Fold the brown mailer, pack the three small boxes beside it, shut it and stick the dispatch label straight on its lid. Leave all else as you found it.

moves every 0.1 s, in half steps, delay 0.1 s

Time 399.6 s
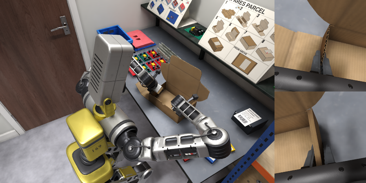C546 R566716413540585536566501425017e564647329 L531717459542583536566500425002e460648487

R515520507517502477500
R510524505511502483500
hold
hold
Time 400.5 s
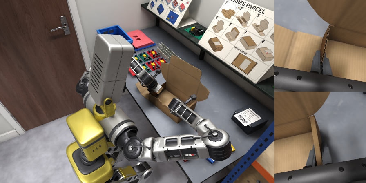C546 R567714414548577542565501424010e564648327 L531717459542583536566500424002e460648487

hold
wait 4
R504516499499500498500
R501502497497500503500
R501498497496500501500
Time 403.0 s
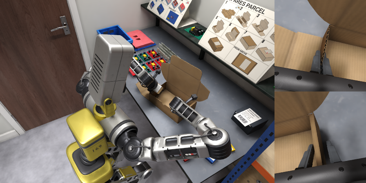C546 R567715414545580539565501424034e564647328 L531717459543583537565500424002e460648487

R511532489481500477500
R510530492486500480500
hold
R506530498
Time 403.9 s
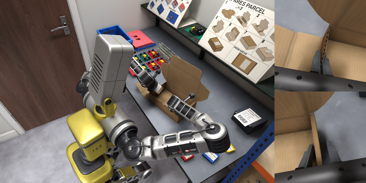C546 R568715413549580534566491425025e563645331 L531717459543583537565500424002e460648487

hold
R503514501
R503514501505500496496
hold
L501504502503500497522
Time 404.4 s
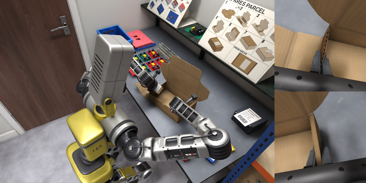C546 R567715414545580539565500424009e564647328 L531717459543582537565500424002e460648487

L500496500e499492498
L497482497e494482496
L489450489e485468493
L481422484
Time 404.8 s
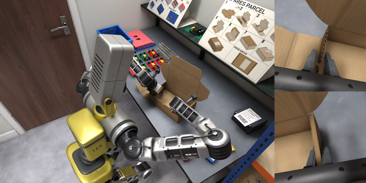C546 R567715414545580539565500424009e564647328 L531714458544582538565500424024e460646487

L478408481
L475414486496500501476
L470450511486502507500
L463488539475504514500
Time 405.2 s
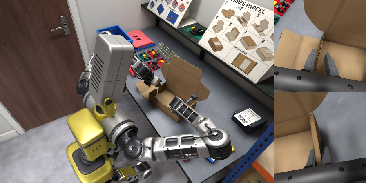C546 R567715414545580539566500424009e564647328 L525695455544582536565499424010e453637485

L459508551470504516500
L459508551470504516500
L459506551469504514500
L458506552469504514500e434534518
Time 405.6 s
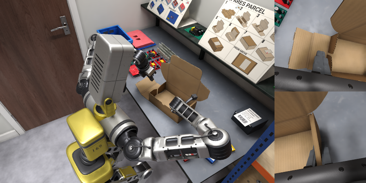C546 R567715414545580539566500425009e564647328 L516696466535592515563489423000e437644493

L458506552470504516500
L459506550470504516500
L459506550470504516500
L460512547470504516500
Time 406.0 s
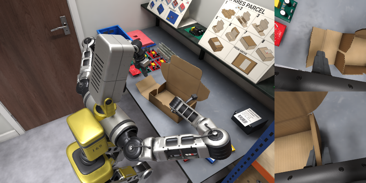C546 R567715414545580539566500424009e564647328 L507697477525596492563478425000e424652497

L468538540472504506500
L478566527476502494500
L496584506481500488500
L511584489487500488500e488528502
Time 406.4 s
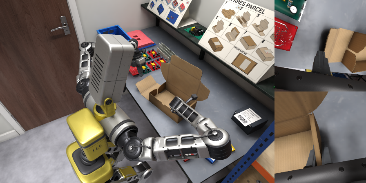C546 R567715414545580539566500424009e564647328 L501707484524593472561463430000e417660498

L513554489493500494500e496512501
L505518496
hold
L500500500500500500500
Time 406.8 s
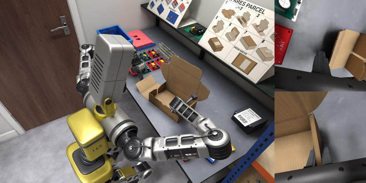C546 R567715414545580539566500424009e564647328 L502716482527591468559458431000e415664498

L503500497
L515500482
L528494466500498500500
L536476459
L538462458
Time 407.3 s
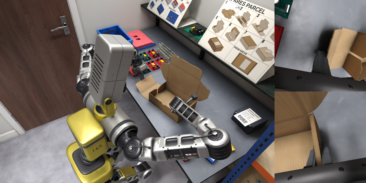C546 R567715414545580539566500424009e564647328 L505715479528591468560458432000e418663499

L534458460495502498500
L532454465491500493500
L532460465487500488500
L529470470486500486530
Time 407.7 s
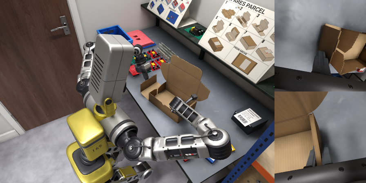C546 R567715414545580539566500424009e564647328 L512706471530589466559455433000e424660499

L527482471487500488500
L529490468488500492540e513494500
L530500465492500495525
L530506465497500499514
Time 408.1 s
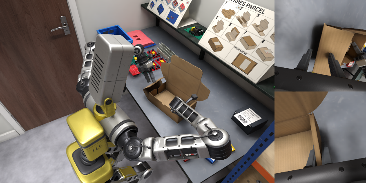C546 R567715414545580539565500424009e564647328 L518701464537583458555444438046e426660499

L530512467
L530514467503500501500
L533512468515498501500
L536510470529496502500
